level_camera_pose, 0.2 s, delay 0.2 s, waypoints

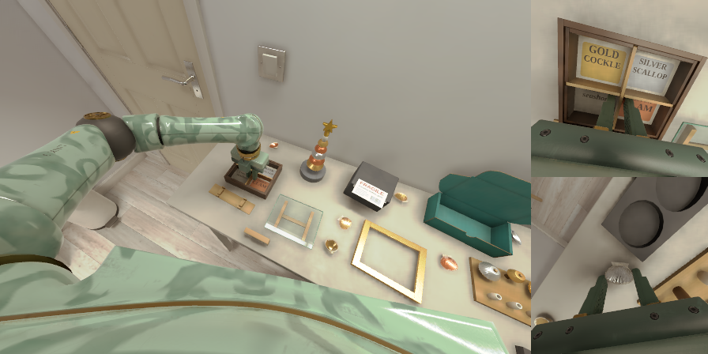R 754 538 -193, 7 100 2, -48 2 88, 42. L -49 524 350, 0 100 -1, 89 0 -45, 16. Base. Camera 553, 0 84 55, 100 0 0
R688634202507600502452502588042 L488631338500600499589500455016 B500500500

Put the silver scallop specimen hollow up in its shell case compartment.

R688634202507600501452502588038 L488631338500600500589500455016
